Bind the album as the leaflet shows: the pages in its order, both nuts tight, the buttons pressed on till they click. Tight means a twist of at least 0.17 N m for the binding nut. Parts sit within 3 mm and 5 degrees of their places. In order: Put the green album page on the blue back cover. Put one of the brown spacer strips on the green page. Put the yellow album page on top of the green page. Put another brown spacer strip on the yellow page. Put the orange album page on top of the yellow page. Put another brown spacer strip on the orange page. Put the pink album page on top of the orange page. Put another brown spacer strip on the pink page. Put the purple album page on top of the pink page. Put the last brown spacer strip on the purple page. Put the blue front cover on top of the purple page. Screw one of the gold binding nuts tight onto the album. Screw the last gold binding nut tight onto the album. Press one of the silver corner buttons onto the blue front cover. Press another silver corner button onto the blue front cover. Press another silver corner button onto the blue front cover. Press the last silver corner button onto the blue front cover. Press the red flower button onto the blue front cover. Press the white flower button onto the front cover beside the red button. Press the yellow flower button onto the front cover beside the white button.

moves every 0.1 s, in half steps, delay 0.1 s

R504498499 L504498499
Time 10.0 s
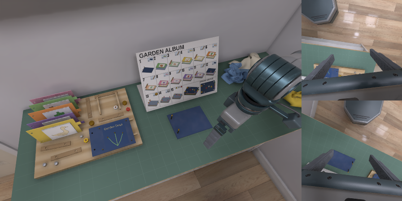C554 R559626308500600500418500443128e631587343 L440616241500600500418500443128e447585165

B503502497
B510509490
L501498502 B521517481
B532525472
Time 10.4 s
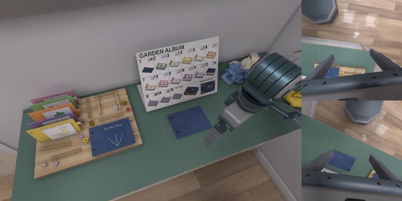C554 R559625309500600500417500444128e631587343 L439615245500600500417500444128e445585167

B541532465
B547537459
B550539455
B551539454
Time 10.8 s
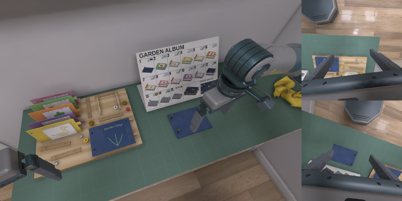C554 R550626322500600500411500454128e627587347 L423616271500600500412500453128e425585190

B550538455
B546535459
B539531464
B531524472
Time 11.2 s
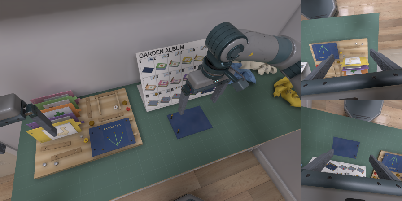C554 R543626337500600500406500465128e622587352 L411616302500600500406500465128e402585222

B521517481
B510508491
hold
hold
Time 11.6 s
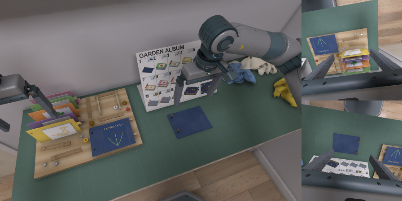C554 R541626343500600500405500469128e621587355 L407616314500600499405500469128e392584238

hold
hold
R497502503
hold
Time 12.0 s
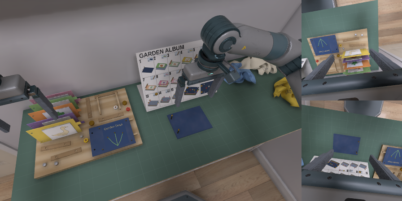C554 R542626343500600500405500469128e621587355 L408616314500600500405500469128e393585238

hold
hold
hold
hold
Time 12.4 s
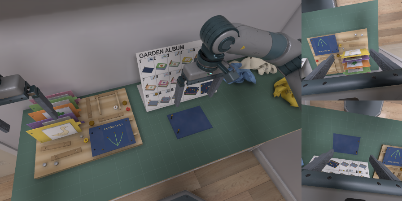C554 R542626343500600500405500469128e620587355 L408616314500600500405500469128e393585238

L492510518500480500500e504490511
L481522538500460500500e508476520
L468536560500434500500e513468532
L461546574501420502500e516470541
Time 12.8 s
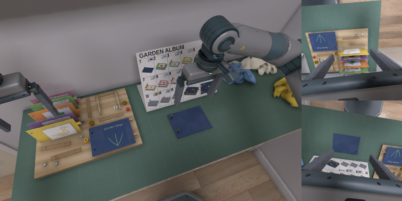C554 R542626343500600500405500469128e620587355 L406618317501600500410500457128e393583239

L455552581501410502500e520484555
L452552584501408502460e523498564
L451554587501406502460e528508575
L451554587501406502460
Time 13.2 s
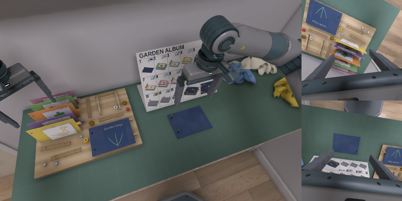C554 R542626343500600500405500469128e620587355 L398627331501600499441500419107e396580247

L451556587501406504460
L453554586501406504460
L454554585501408504473
L457550580503412503500
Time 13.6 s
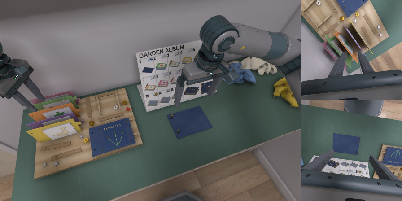C554 R542626343500600500405500469128e620587355 L390636345501600499490499401029e401582260

L465540564503430501500
L477528544503450501500
L488514524501472502500
hold
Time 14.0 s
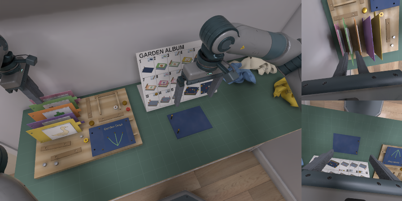C554 R542626343500600500405500469128e620587355 L384643355501600499528499404026e409585274

hold
hold
hold
L503498497
hold
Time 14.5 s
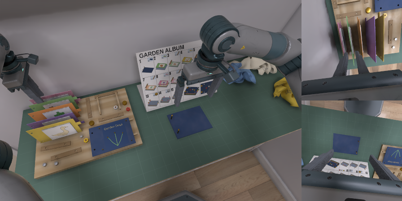C554 R542626343500600500405500469128e620587355 L383643356500600500531500405026e411585276

L503508497
L502526495
L501544493
L501550493e497524497
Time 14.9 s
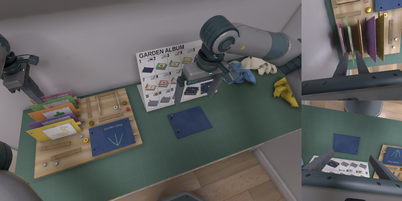C554 R542626343500600500405500469128e620587355 L383644356500600500531500405026e410586275

L501542493e499520496
L502524495503498501500e497510499
hold
hold
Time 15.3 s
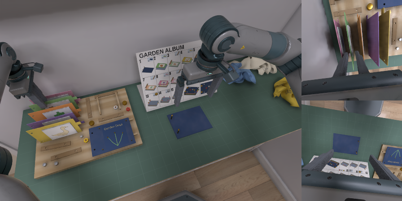C554 R542626343500600500405500469128e620587355 L383652355500600500531500405026e409589274

L504494499500500500500
hold
L504496499500500500474
hold
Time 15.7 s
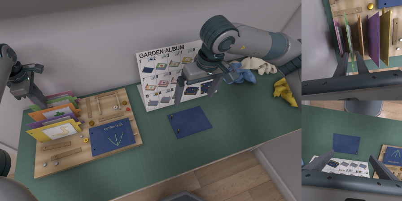C554 R542625343500600500405500469128e620587355 L383652355500600500531500405026e408589273

hold
hold
hold
L502498499
hold
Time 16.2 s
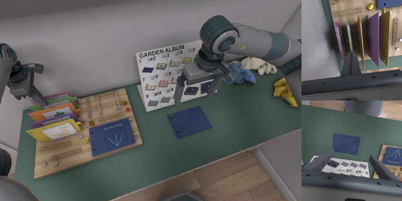C554 R542626343500600500405500469128e620587355 L383652355500600500531500405001e409589273

hold
L502468499
L506440500
L524414506
L551410514
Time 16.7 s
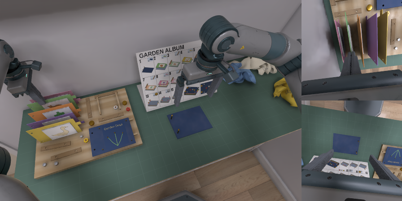C554 R542626343500600500405500469128e620587355 L383647355500600500532500405001e409588274

L585428524
L613450534e525474531
L630466540
L637472542
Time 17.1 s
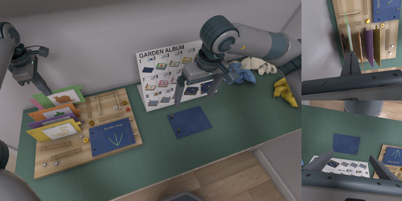C554 R542625343500600500405500469128e620587355 L397636360499600500532501405001e411582275

L639474541
R499498498501500502500 L640474539
R477500496500504511500e502496499 L636474532e545486547
R448504495498508522500e502494499 L630478517499498496500e539486538
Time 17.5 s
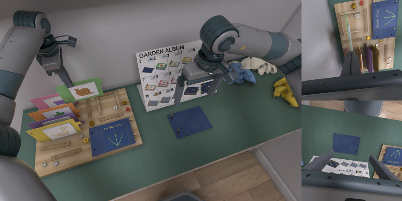C554 R541626343500600500405500469128e620587355 L419632367499600500532501405001e416580281

R410510491497516536500e496512501 L613480491491480488500
R379514488496520549500e486536503 L592486461483458479500
R357516486495524558500 L573488434478440472500
R346514486493524563476 L559492416474432467500
